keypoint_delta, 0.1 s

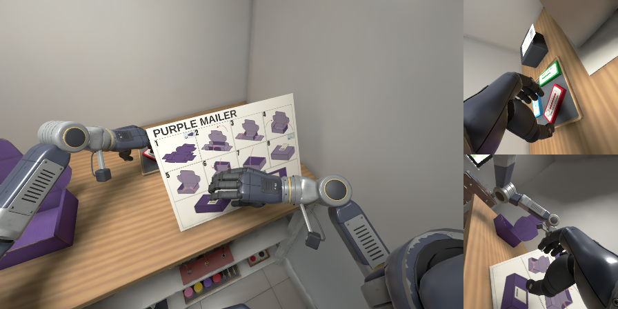R -16 428 260, -72 66 22, -69 -71 -13, 60, tips 15 10 124, 21 85 126, 4 85 125, -12 86 121, -27 87 109. L -295 472 456, -20 90 38, -83 5 -55, 53, tips 15 -13 124, 21 -81 125, 4 -81 125, -12 -82 122, -28 -83 109. Base. Head -13 46. Camera 571, 0 72 69, 100 0 0

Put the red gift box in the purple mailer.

R500500500497497499504503501t500500500i500500500m500500500r500500500l500500500 L509520554498502472468502492t500500500i500500500m500500500r500500500 B500500500
